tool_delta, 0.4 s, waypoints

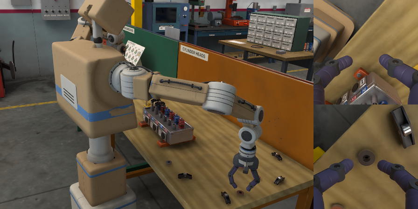R 352 709 942, 0 100 1, -94 0 33, 33, tips 0 -25 146, 0 24 147. L -206 548 1627, 0 100 0, 34 0 94, 37, tips 0 27 146, 0 -26 146. Base. Camera 750, 1 37 93, 100 -3 0

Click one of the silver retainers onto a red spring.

R498503516499501501492t500503500i500495499 L500500500500500500501t500500500i500500500
